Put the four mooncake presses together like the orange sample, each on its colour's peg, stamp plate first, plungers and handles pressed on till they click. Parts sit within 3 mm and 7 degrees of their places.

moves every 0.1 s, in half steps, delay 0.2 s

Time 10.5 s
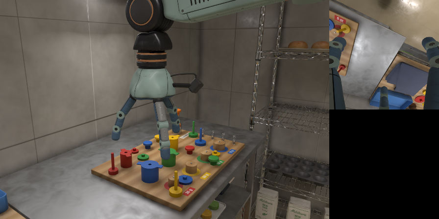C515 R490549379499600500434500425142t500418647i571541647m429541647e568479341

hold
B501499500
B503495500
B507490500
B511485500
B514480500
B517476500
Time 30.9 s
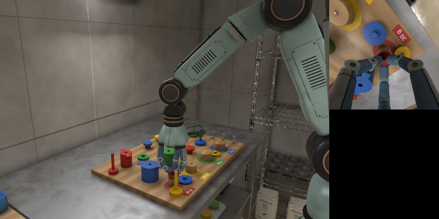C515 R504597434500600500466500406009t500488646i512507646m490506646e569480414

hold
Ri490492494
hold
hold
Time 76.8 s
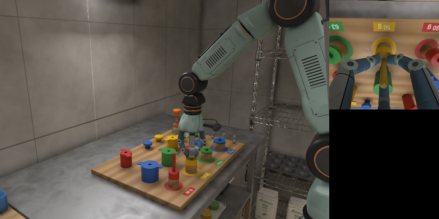C515 R520595458500600500409500458016t500483646i514507646m487507646e576479417

hold
R500498500
R500492500
R500482500
R500462500
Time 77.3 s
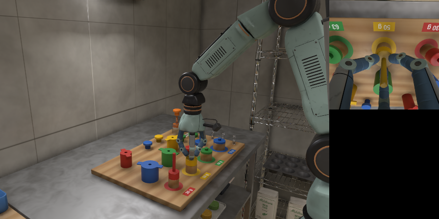C515 R520595458500600500409500458021t500481646i516509646m484509646e576479417

R500436500
R501422506
R503424516
R506438538
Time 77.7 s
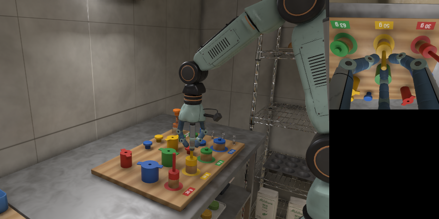C515 R520584458500600500409500458021t500481646i516509646m484509646e580477414

R509458567
R513476591
R514486601
R514494601
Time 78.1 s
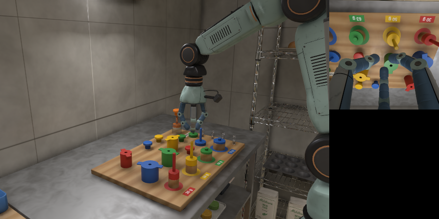C515 R522572469500600500409500458021t500481646i516509646m484509646e582476413

R515498603
R517502603
R516504601
R514508601
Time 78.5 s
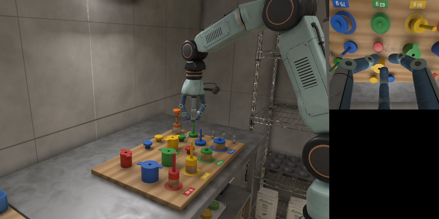C515 R525571494500600499410500457021t500481646i516509646m484509646e575482427

R514512601
R514514601
R516516601
R516522599
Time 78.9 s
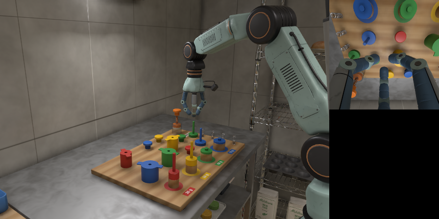C515 R528573516500600499410500457021t500481646i516509646m484509646e570491442

R514528599
R513538591
R511546579
R509544555
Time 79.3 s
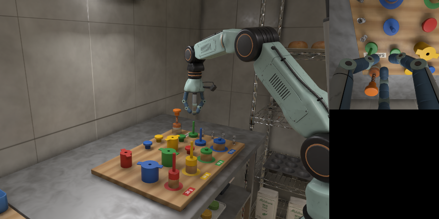C515 R531578534500600499410500457021t500481646i516509646m484509646e568502455

R505538530
R502522510
R500510502
hold
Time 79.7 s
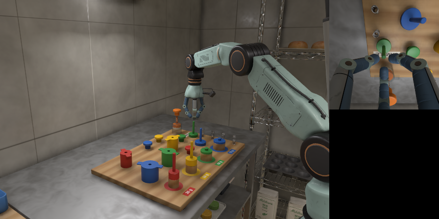C515 R532587544500600500410500457021t500481646i516509646m484509646e567514465

hold
hold
R500512500
R500528500
R500544498
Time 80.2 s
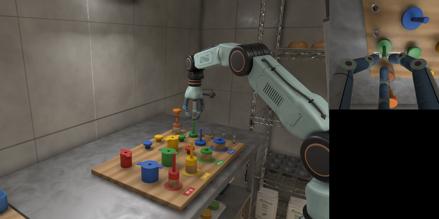C515 R532587545500600500409500457021t500481646i516509646m484509646e567514465

R498554500
R498556500
R500550500
R500536498
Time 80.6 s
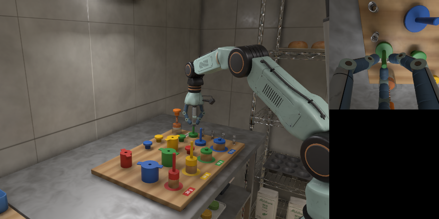C515 R532596544500600500409500458021t500481646i516509646m484509646e566516466

R500520500
R500508500
hold
R500500500
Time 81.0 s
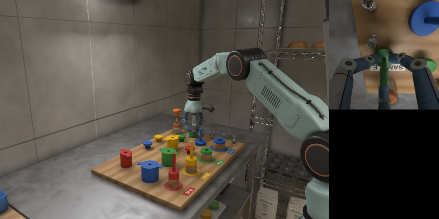C515 R532604545500600500409500458021t500481646i516509646m484509646e566518467

hold
Rt500505500i496498500m504498500
hold
Rt500505500
Rt500505500i496498500m504498500
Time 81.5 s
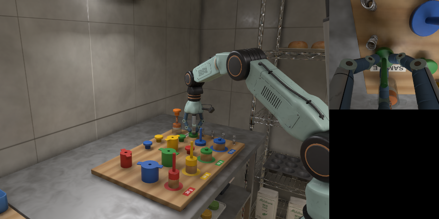C515 R532604545500600500409500458018t500483647i515508646m485508646e566518467

Rt500505500i496498500m504498500
Rt500505500i496498500m504498500
Rt500503500i498499500m504497500
Rt500503499i496498498m504498498
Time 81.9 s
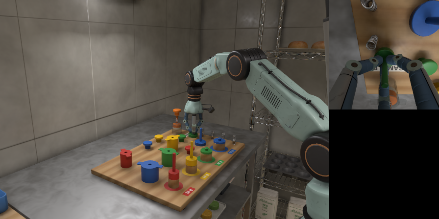C515 R532604545500600500409500458008t500489647i511506647m489506647e566518467

Rt500505496i492495495m508495495
Rt500508495i488493493m511494493
R500498500t500508495i489494493
R500488500
R500472498
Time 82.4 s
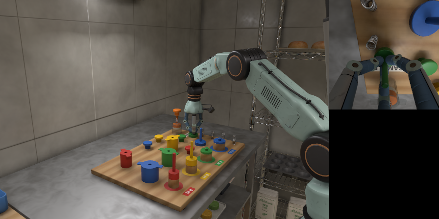C515 R532604545500600500409500458006t500490646i510505646m491505646e566518467

R501446492
R501426482
R503420459
R506428436
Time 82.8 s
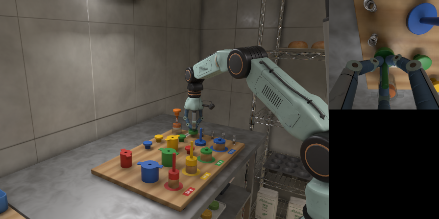C515 R532598544500600500409500457005t500490646i510505646m491505646e566516466

R507442418
R507456406
R506474402
R508486397
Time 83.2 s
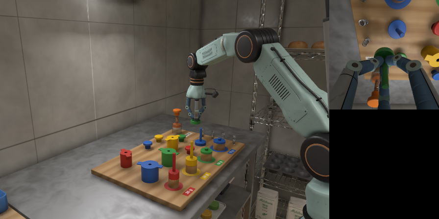C515 R533582529500600501409500458005t500491646i510505646m491505646e570496449

R508496397
R508504397
R508516397
R508524399
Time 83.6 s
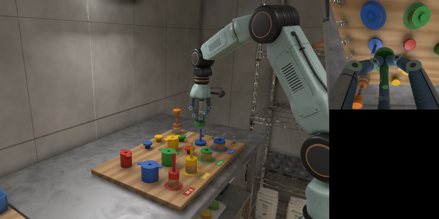C515 R535579510500600501409500458005t500491646i510505646m491505646e574487437

R508534412
R507540428
R503538455
R501528482
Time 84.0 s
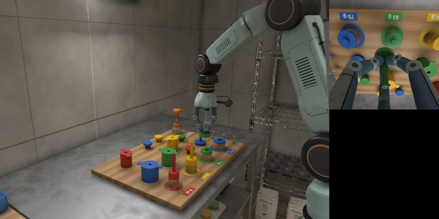C515 R537584488500600501409500458005t500491646i510505646m491505646e578480423

R499516496
hold
hold
hold
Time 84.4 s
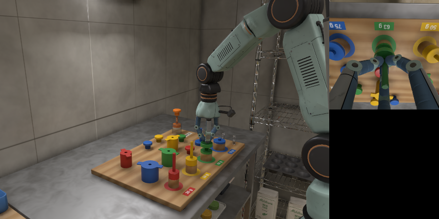C515 R538590482500600500409500458005t500491646i510505646m491505646e578479422

R500502502
R500504502
R500506502
R502508500
R502510500
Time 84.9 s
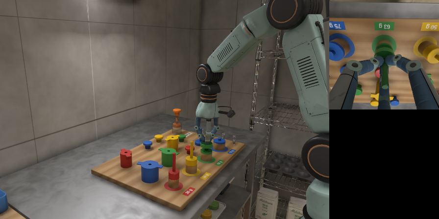C515 R538591483500600500409500458005t500491646i510505646m491505646e578480423

R500510500
R498510500
R500510500
R500508500
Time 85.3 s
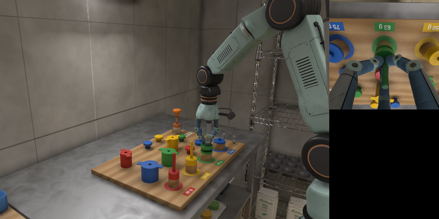C515 R538593483500600500409500458005t500491646i510505646m491505646e578480423

hold
hold
hold
R500506500
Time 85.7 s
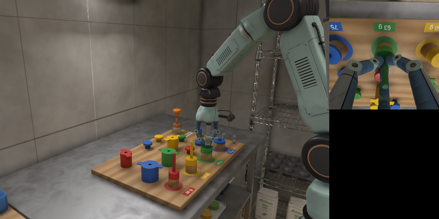C515 R538595483500600500409500458005t500491646i510505646m491505646e577480424

R500512500
R500516500
R500524500
R500528500t500506497i490495495m510494494
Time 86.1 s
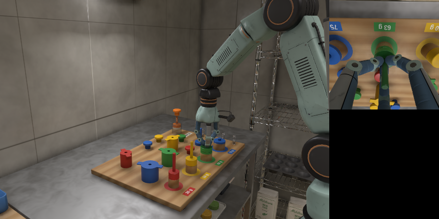C515 R538595483500600500409500458005t500491646i510505646m491505646e577480424

R500532500
R500532500
hold
R500524500
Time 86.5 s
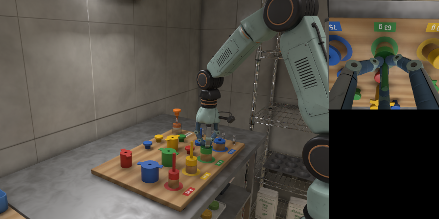C515 R538596483500600501409500458005t500491645i510505645m491505645e577481425

R500512498
R500504500
R500496500
R500496500t500508497m509495495
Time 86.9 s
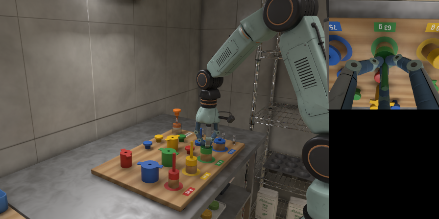C515 R538596483500600500409500458005t500490645i510505645m491505645e577481425

hold
hold
hold
Rt500504498i495497497m505497497
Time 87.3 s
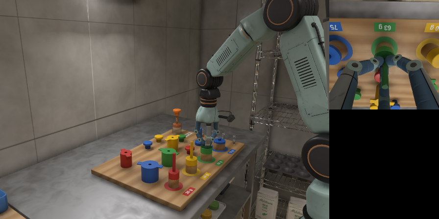C515 R538595483500600500409500458005t500491646i510505646m491505646e577481424

Rt500499500i500499500m500499500
Rt500498500i502501500m498501500
Rt500496500i504502500m497502500
Rt500493500i505504500m495503500
Rt500493500m495503500
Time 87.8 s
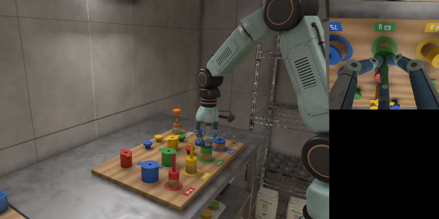C515 R538595483500600500409500458009t500489646i512506646m489506646e577480424

Rm497502501
hold
hold
R500498500
R500492500
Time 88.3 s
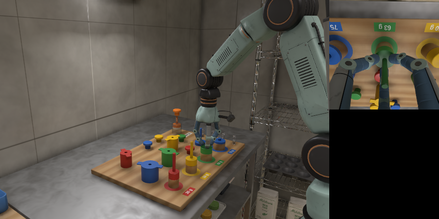C515 R538595483500600500409500458021t500481646i516509646m484509647e577480424

R500482500
R500464500
R500442500
R500428502
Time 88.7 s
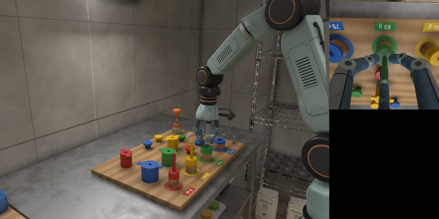C515 R538592483500600500409500458021t500481646i516509646m484509647e578480423

R499422508
R501432530
R500458561
R500482585
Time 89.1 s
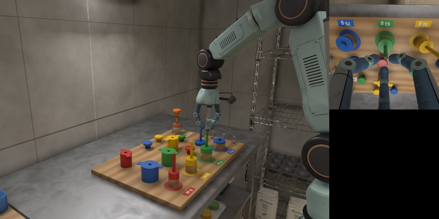C515 R538576484500600500409500458021t500481646i516509646m484509647e581477418

R499500595
R499516595
R501530595
R500542585
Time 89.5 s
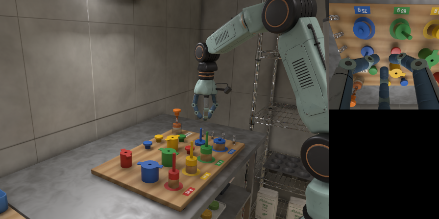C515 R537574505500600500409500458021t500481646i516509646m484509647e576484432

R500552565
R501552542
R499540520
R499524506
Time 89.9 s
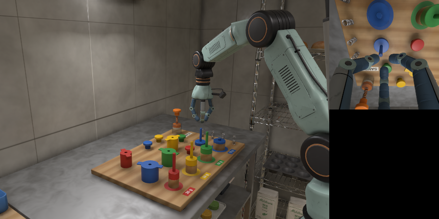C515 R537583518500600499409500458021t500481646i516509646m484509647e573491443

hold
hold
hold
R500512500
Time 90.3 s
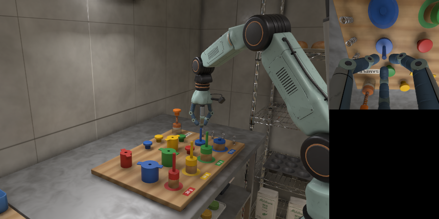C515 R537587520500600500409500458021t500481646i516509646m484509647e571493446

R500528500
R500544498
R500554498
R500556500
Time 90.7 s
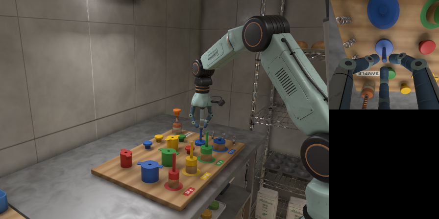C515 R537591520500600500409500458021t500481646i516509646m484509647e571494447

R500552500
R500538500
R500522500
hold
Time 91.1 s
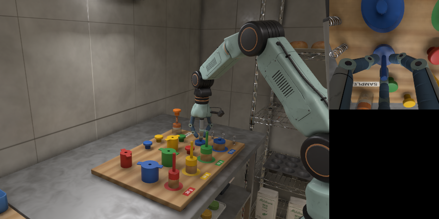C515 R537603520500600500409500457021t500481646i516509646m484509647e569497450

hold
hold
Rt500504500i496498500m504497500
hold
Rt500504500m505497500
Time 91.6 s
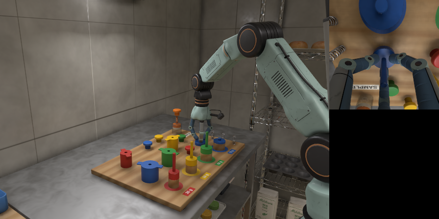C515 R537604520500600500409500458021t500481646i516509646m485509647e569498451

Rt500504500i496498500m505497499
Rt500504500i496498500m505497499
Rt500504500i496498500m505498500
Rt500500501i496497500m500501500
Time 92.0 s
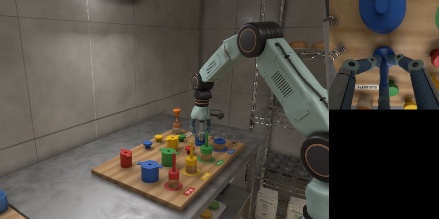C515 R537604520500600500409500458010t500487646i512507646m490506647e569498451

Rt500502499i497498498m503499498
R500502500t500505497i494496496m507496495
Rt500506496i493496495m508495495
R500494500
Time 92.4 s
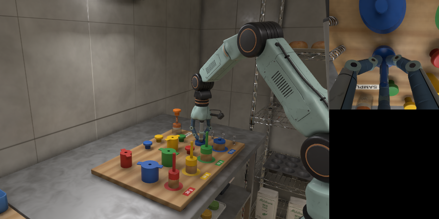C515 R537604520500600500409500458007t500488647i510506647m491505647e569498451

R500482500
R508464497t500505498
R516442489
R535434476
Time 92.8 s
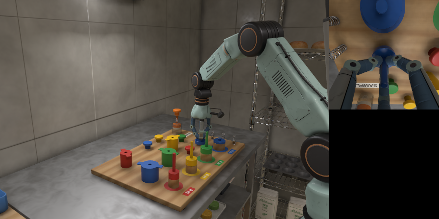C515 R537602520500600500409500458006t500488646i510506646m492505646e569498450

R553438463
R564458457
R566482455
R551504465
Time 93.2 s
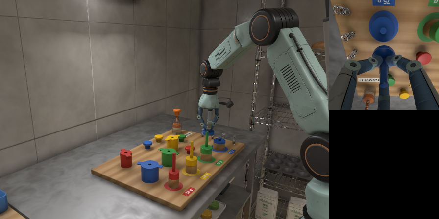C515 R546589514500600501409500458006t500488646i510506646m492505646e575490442

R529516481t500506497
R511518494i494496497
hold
Rt500505498
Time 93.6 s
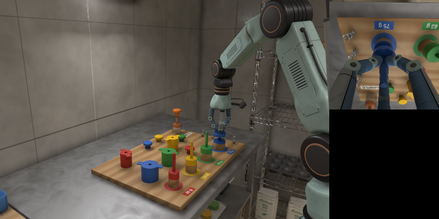C515 R556590508500600500409500458006t500488646i510506646m492505646e579484435

Rm506496497
hold
R498502500
R498504500
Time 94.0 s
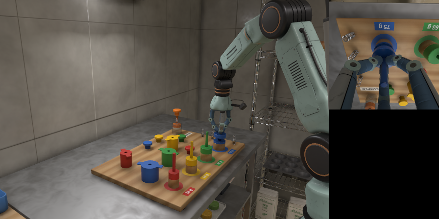C515 R556591508500600500409500458006t500488646i510506646m492505646e579485436

R498506500
R500508500
R500510500
R500510500
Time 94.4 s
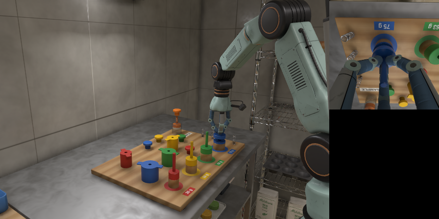C515 R555592508500600500409500458006t500488646i510506646m492504646e579485436

R500510500
R500510500
R500508500
hold
